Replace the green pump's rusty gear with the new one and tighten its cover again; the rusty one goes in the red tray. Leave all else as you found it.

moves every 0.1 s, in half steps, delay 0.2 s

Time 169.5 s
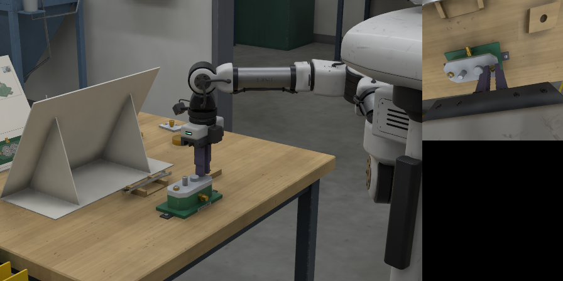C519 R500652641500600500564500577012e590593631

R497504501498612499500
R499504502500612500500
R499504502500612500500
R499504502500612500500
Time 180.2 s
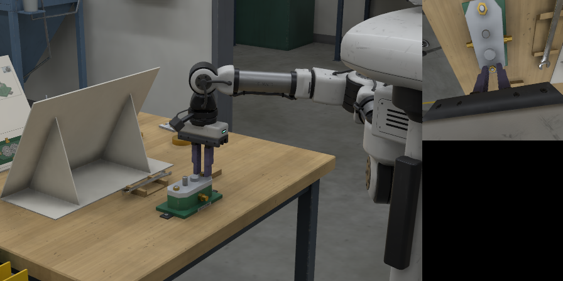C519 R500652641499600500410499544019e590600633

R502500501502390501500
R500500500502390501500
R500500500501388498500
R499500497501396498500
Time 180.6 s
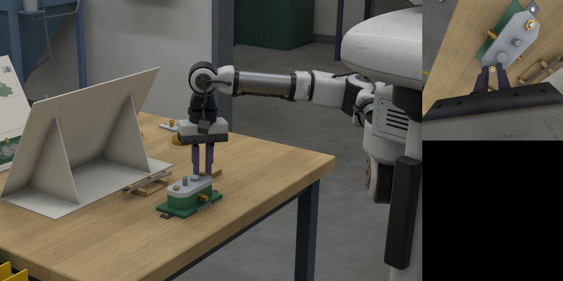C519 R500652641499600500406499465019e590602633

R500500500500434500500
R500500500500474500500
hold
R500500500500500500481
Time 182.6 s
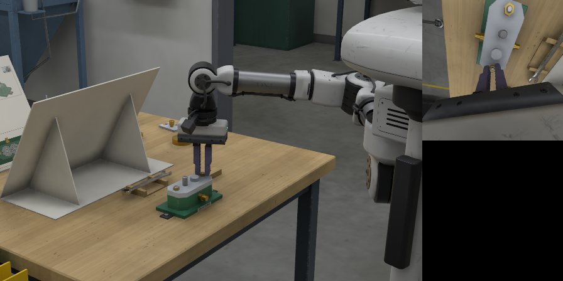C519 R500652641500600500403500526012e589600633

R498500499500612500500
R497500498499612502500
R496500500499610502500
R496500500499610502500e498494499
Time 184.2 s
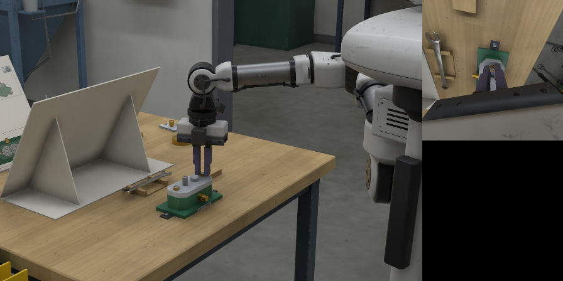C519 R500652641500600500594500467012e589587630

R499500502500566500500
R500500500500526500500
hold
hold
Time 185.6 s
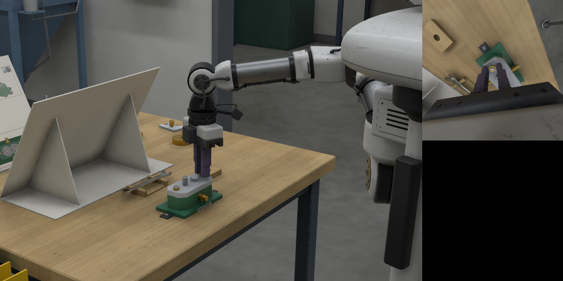C519 R500652641500600500552500415019e589583629

R500500500500390500500
R499500502500390500500
R502500501500390500500
R500500500502388501500
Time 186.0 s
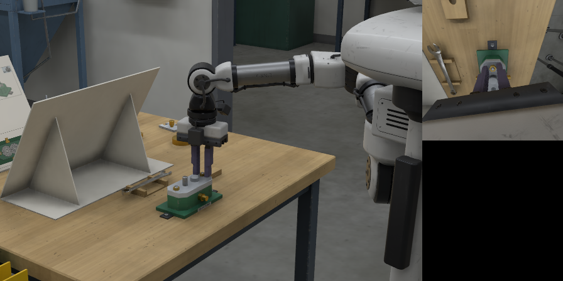C519 R500652641500600500595500468019e589587630

R500500500502388501500
R500500500500388500500
R499500497500388500500
R499500497502388501500
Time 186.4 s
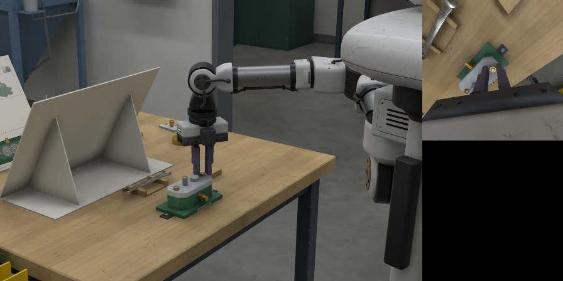C519 R500652642500600500589500546019e590591631

R500500500502390501500
R500500500500390500500
R501500498500388500500
R502500497501388498500
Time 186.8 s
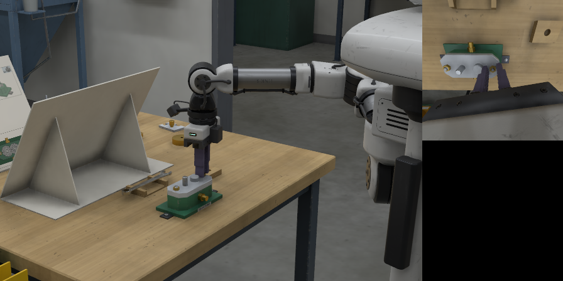C519 R500652641500600501529499596019e590595632

R505500496501388498500
R500500500500388500500
R500502500500388500500
R500502500500388500500
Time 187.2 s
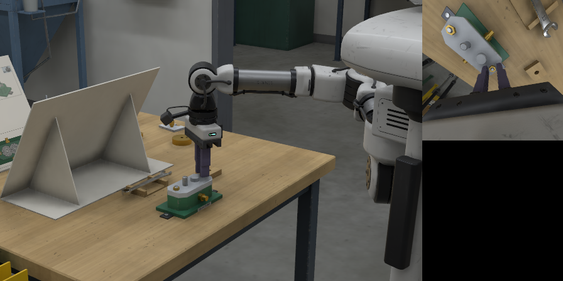C519 R500652641500600501451499587019e590598632

R500500500500388500500
R500500500500388500500
R500500500502390501500
R500500500502390501500
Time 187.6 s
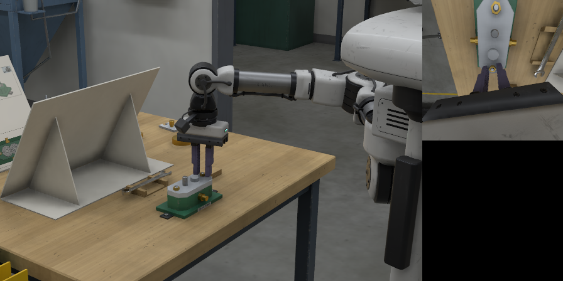C519 R500653641500600500403500525019e590601633

R500500500503388499500
R500500500501388498500
R499500497500396500500
R500500500500434500500
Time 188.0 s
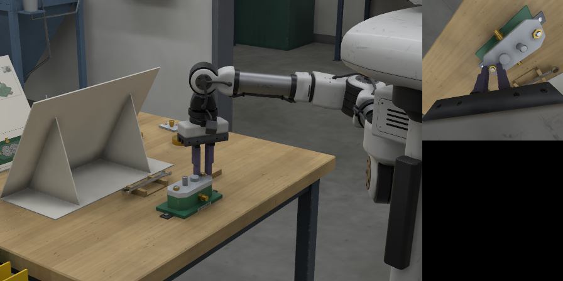C519 R500653642499600500415500447019e590602633

R500500500500474500500
R500500500
R500500500500500500481
hold
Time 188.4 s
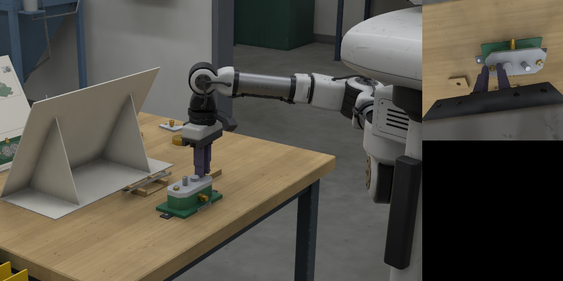C519 R500653641500600500451500413019e589604633

hold
hold
R500500500500508500500
R500500500500546500500
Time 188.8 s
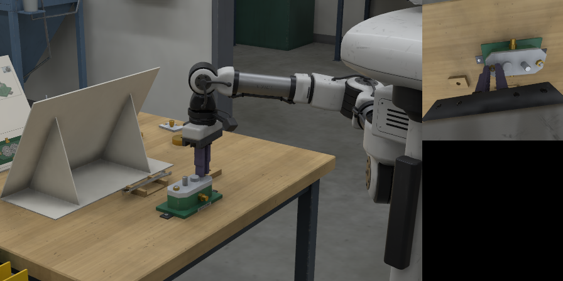C519 R500653641500600500451500413012e589604633

R500500500500586500500e500500500
R500500500500606500500
R500500500498610499500
R500500500498612499500
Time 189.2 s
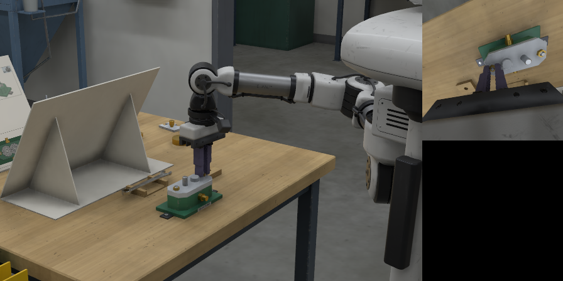C519 R500653641500600500426500432012e589603633

R498500499499612502500
R498500499499610502500
R498500499499610502500
R498500499499612502500
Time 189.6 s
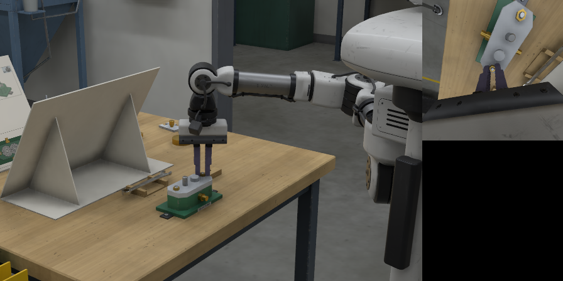C519 R500653641500600500400500506012e589601633

R498500499499612502500
R498500499499610502500
R498500499499610502500e498492499
R497500501499612502500
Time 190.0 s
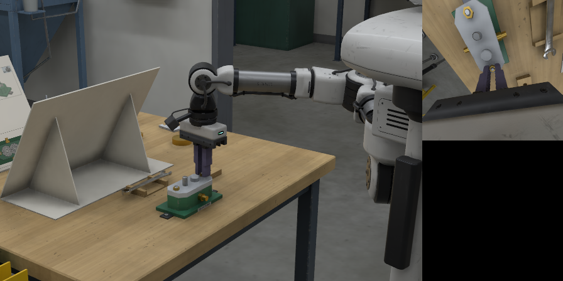C519 R500653641500600501435500576012e590598632

R497500501499612502500
R497500501499610502500
R497500501499610502500
R497500501500612500500
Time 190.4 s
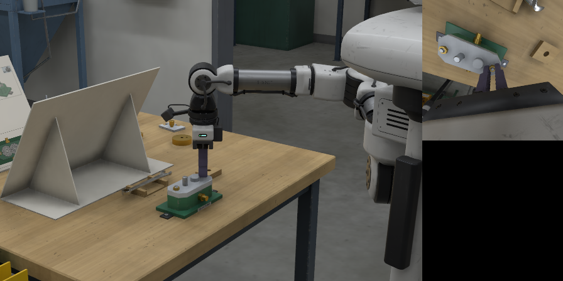C519 R500653641500600500510500599012e590596632

R497500501500612500500e497490498
R497500501500612500500
R497500501499610502500
R497500501499610502500
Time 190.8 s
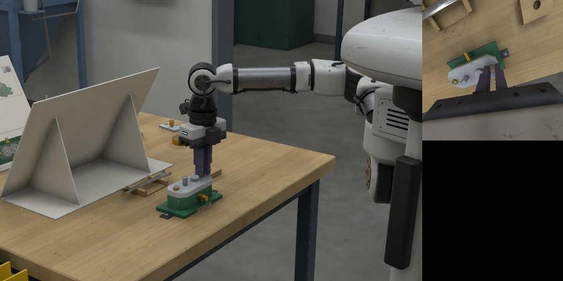C519 R500653641501600500579499562012e590593631

R497500501500612500500
R499500502500612500500
R499500502499610502500
R499500502499610502500
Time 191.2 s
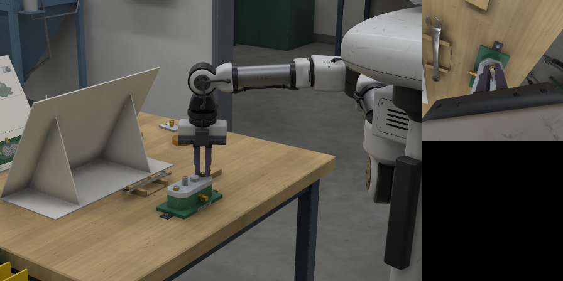C519 R500653641501600500599499486012e589589630

R499500502500604500500
R499500502500568500500
hold
hold
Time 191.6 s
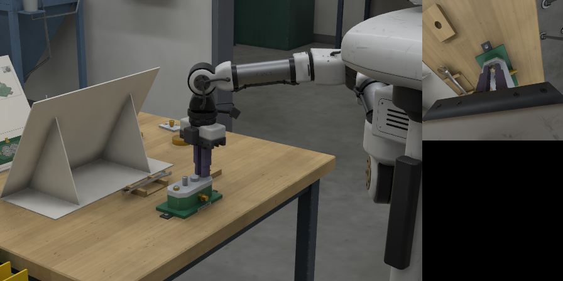C519 R500653641500600500560500420012e589584629

R500500500
R500500500500500500510
R500500500500500500507
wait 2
R500500500500492500500
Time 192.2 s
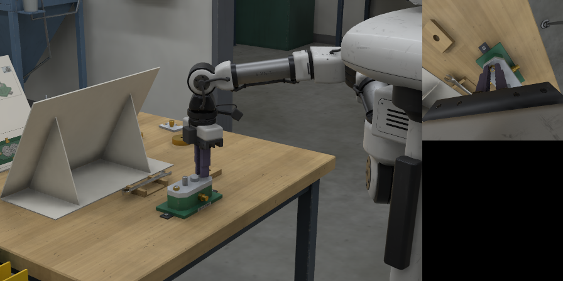C519 R500653641500600500550500414012e589583629

R500500500500456500500
R500500500500414500500
R500500500500394500500
R500500500500390500500
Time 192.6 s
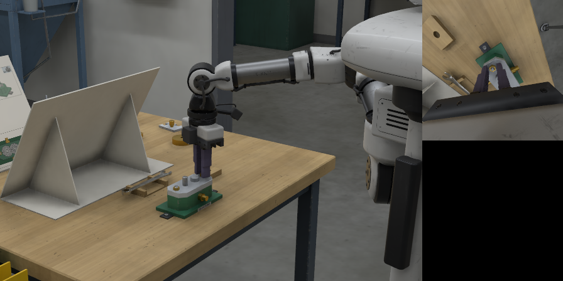C519 R500653641500600500561500421019e589584629

R500500500502388501500
R500502500502388501500
R500500500500390500500e500528507
R500500500500390500500
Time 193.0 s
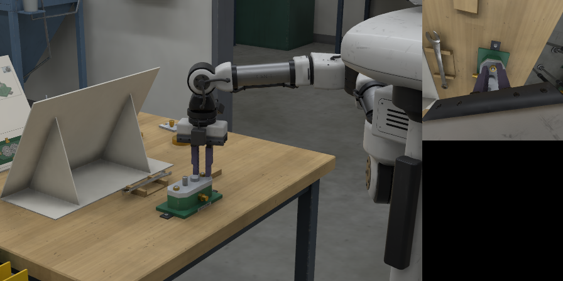C519 R500653641500600500599500487019e589588630

R500500500500388500500
R501500498500388500500
R499500497500388500500
R500500500502388501500
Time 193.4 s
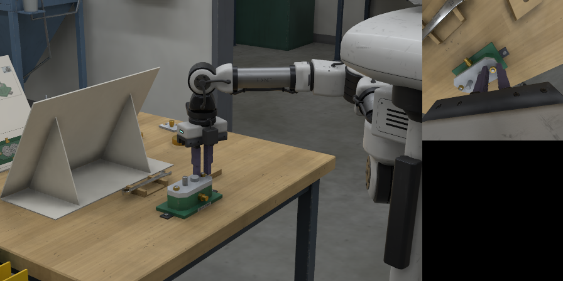C519 R500653642500600500578500562019e590594632

R500502500500388500500
R501500498500390500500
R499500497500388500500
R500500500502388501500
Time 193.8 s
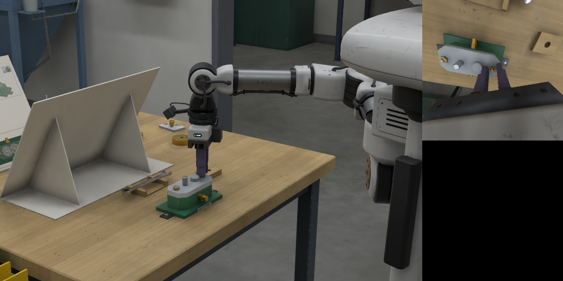C519 R500653642500600500509500600019e590597632

R500502500500388500500
R502500501500390500500
R500498500502390501500
R500500500502390501500
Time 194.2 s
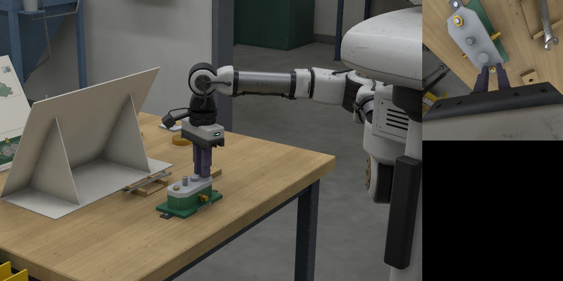C519 R500653641500600500434500575019e590600633

R500500500501388498500
R500500500501388498500
R500500500500388500500
R500500500500390500500
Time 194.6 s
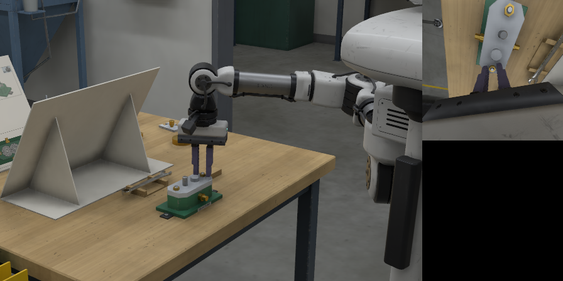C519 R500653641500600500400500505019e589602633

R500500500500390500500
R499500497500396500500
R501500498502432501500
hold
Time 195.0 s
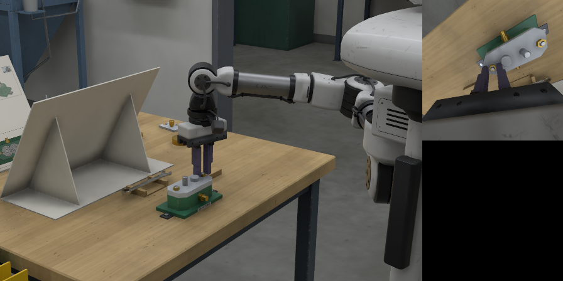C519 R500653641500600500427500432019e589603633

hold
R500500500500500500481
hold
hold
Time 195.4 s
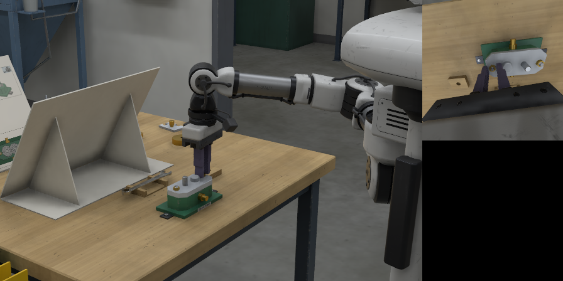C519 R500653641500600500451500413019e589604633

hold
R500500500500508500500
R500500500498544499500
R500500500498584499500
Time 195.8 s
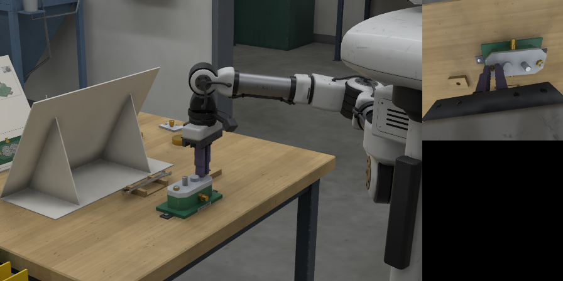C519 R500653641500600500450500413012e589604633

R500500500500604500500e500498500
R500500500500608500500
R500500500500608500500
R498500499499608502500
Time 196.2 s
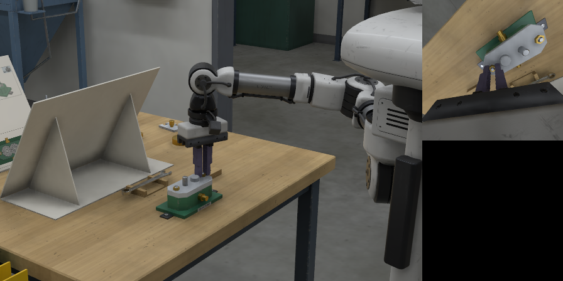C519 R500653641500600500410500456012e589603633

R498500499499608502500
R498500499497608501500
R498500499497610501500
R498500499499610502500
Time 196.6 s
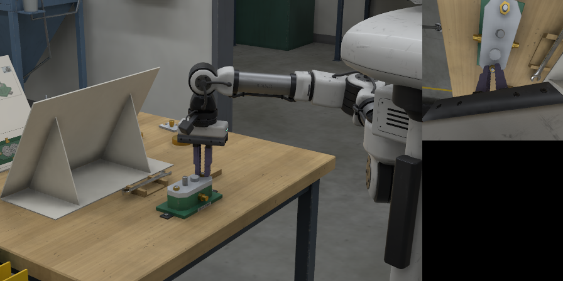C519 R500653641500600501405500532012e590601633

R498500499500608500500
R498500499500608500500
R497500501500608500500
R497500501499608502500e498494499
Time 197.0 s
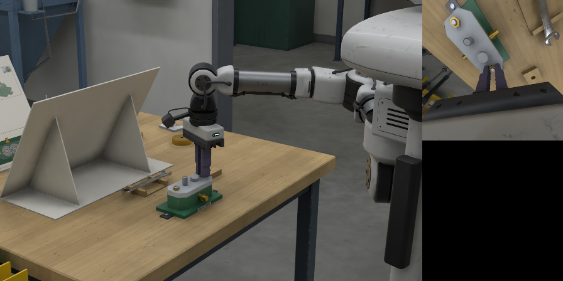C519 R500653641500600500456500590012e590599632

R497500501499608502500
R497500501499608502500
R497500501499610502500
R497500501499610502500
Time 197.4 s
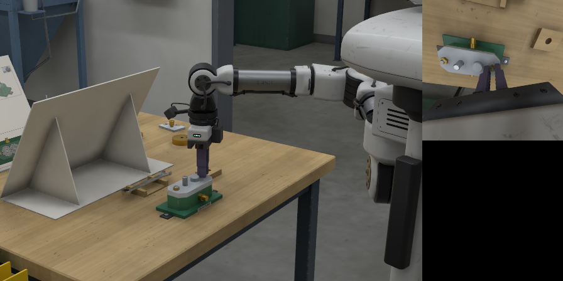C519 R500653641500600500532499595012e590596632

R497500501499608502500
R497500501499608502500
R497500501500608500500
R497500501500608500500
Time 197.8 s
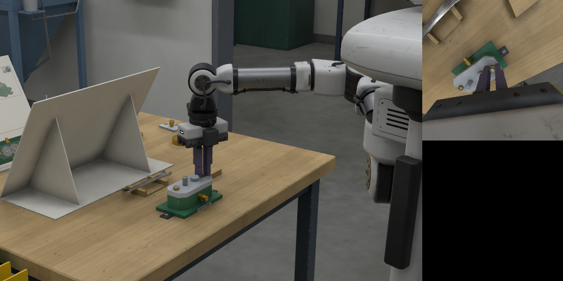C519 R500653641500600500590500544012e590593631

R497500501499608502500
R499500502499610502500e499488497
R499500502499610502500
R499500502499602502500
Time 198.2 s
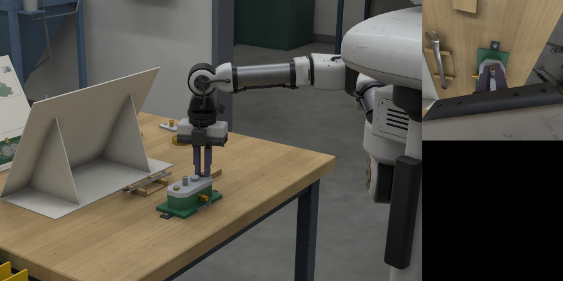C519 R500653641500600500595500467012e589588630

R499500502500566500500
hold
hold
hold
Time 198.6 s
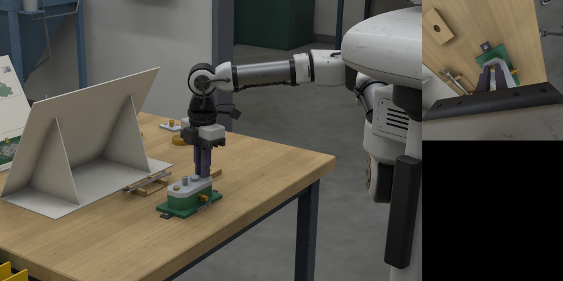C519 R500653641500600500562500421012e589585629

R500500500500502500510
R500500500500502500508
hold
hold
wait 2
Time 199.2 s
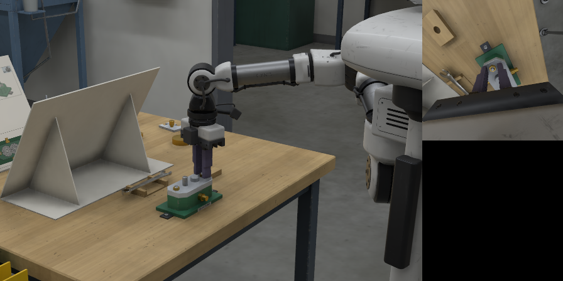C519 R500653641500600500561500421020e589585629

R500486500
R499458502500496500500
R479446508499492502516
R446460519500486500500
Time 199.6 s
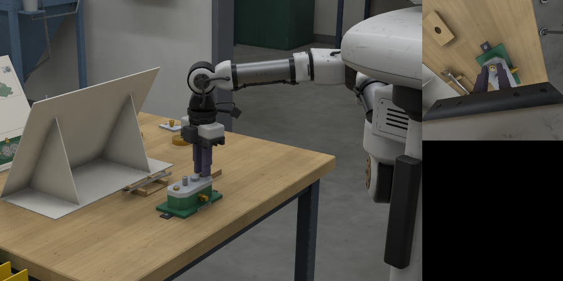C519 R500651641500600500561500421020e589585629

R420482529500484500500
R408498533500484500500
R405504534500484500500
R405506534502482501500
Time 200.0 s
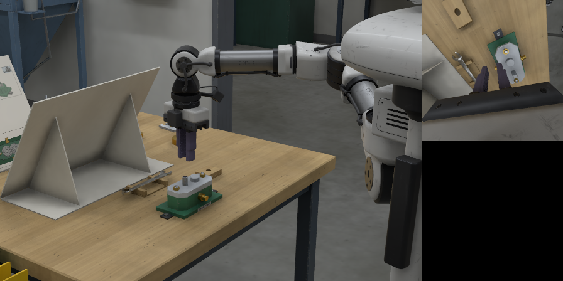C519 R488644646500600499568500427023e579584628

R416520531502482501500
R436542525502484501500
R460552516502488501500
R483546509502492501500
